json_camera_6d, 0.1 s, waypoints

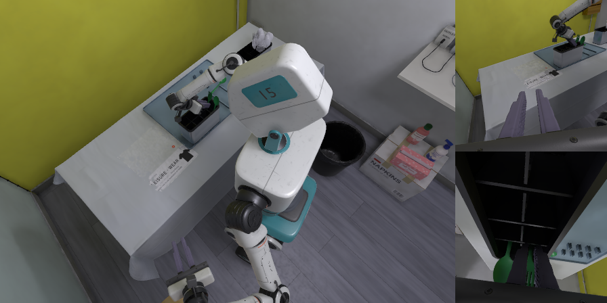R -111 -244 1399, 46 -11 88, -75 -58 32, 12. L -162 309 905, -38 -51 77, 91 -38 19, 20. Base. Camera 1990, -1 -47 -88
{"right": {"position": [-0.111, -0.244, 1.399], "rotation": [-0.479, 0.805, 0.350, -0.748, -0.583, 0.317], "gripper": 0.012}, "left": {"position": [-0.162, 0.309, 0.905], "rotation": [-0.198, -0.771, -0.605, 0.905, -0.381, 0.189], "gripper": 0.020}, "base": [0.000, 0.000, 0.000]}

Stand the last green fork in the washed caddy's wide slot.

{"right": {"position": [-0.111, -0.244, 1.399], "rotation": [-0.481, 0.805, 0.346, -0.750, -0.583, 0.312], "gripper": 0.012}, "left": {"position": [-0.161, 0.310, 0.905], "rotation": [-0.202, -0.772, -0.603, 0.903, -0.385, 0.190], "gripper": 0.020}, "base": [0.000, 0.000, 0.000]}
